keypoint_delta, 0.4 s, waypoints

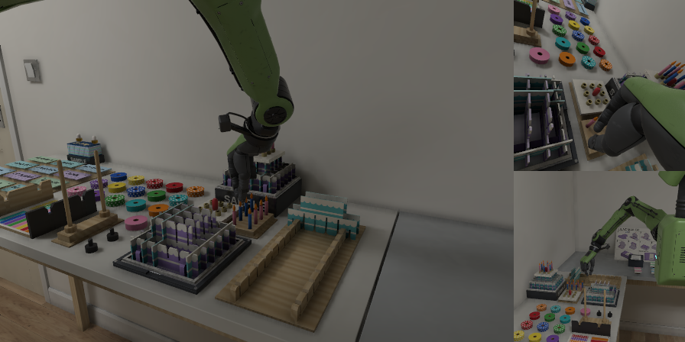R -35 258 685, -3 100 -4, -38 3 92, 1, tips 15 35 125, 16 58 125, 7 44 74, -10 40 66. Base. Camera 367, 0 29 96, 100 0 0

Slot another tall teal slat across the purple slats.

R571484517514500501533499513t500500500i500500500m500500500r500500500 B500500500
